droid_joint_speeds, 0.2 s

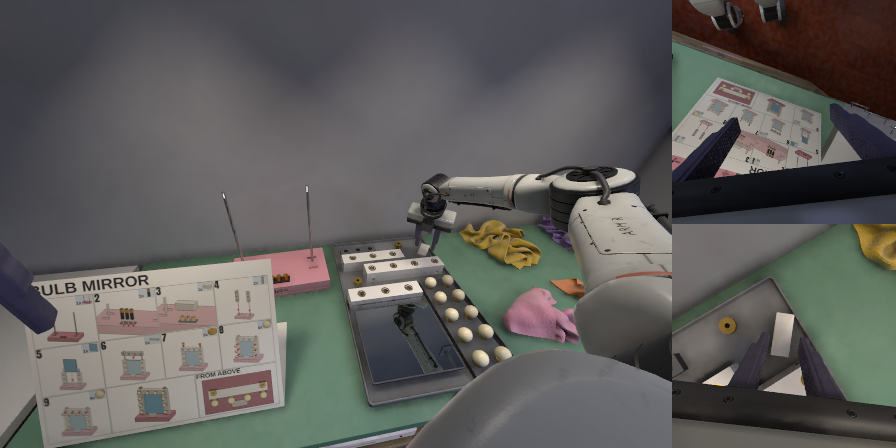R joints 100 73 -123 65 -96 60 64, 465 -688 69, 12 -32 -94, -92 -38 1, 42. L joints 134 34 -105 95 127 -98 59, 413 154 380, 0 0 -100, 0 100 0, 128. Torso joints 398. Base. Head -37 33. Camera 141 -54 567, 67 -51 -55, -60 -80 0

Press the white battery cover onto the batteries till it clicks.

[-0.27, -0.12, 0.01, -0.22, 0.15, -0.26, -0.01, 0.67, 0.00, 0.00, 0.00, 0.00, 0.00, 0.00, 0.00, 0.00, 0.000, 0.000, 0.000, 0.00, 0.00, 0.00]
